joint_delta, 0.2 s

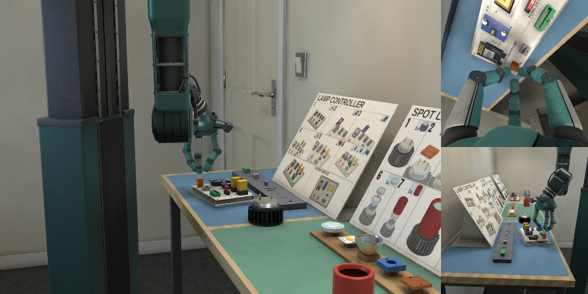R joints -110 -1 115 -35 -95 -121, 32 309 76, -2 -1 -100, -75 -66 3, 16, tips 0 -16 152, 14 8 152, -14 8 152. Torso joints 744. Base. Camera 508 -1041 378, -29 94 -17, 96 29 -1

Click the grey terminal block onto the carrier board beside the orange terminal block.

R500500500500499500503t500498500i501500500m499500500 B500500500
